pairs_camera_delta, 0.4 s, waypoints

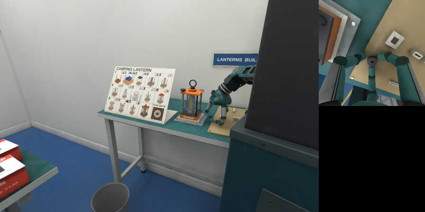R 294 73 791, 3 93 36, 89 14 -44, 35, tips 0 -26 153, 22 13 152, -22 13 152. Base. Camera 370, -2 -94 -35

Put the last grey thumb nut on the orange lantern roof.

position x=+0 y=+0 z=+0 grip=-28 thumb thumb_x=+0 thumb_y=+13 thumb_z=+0 index index_x=-11 index_y=-6 index_z=+0 middle middle_x=+11 middle_y=-6 middle_z=+0 | base forward=+0 left=+0 turn_left=+0.0
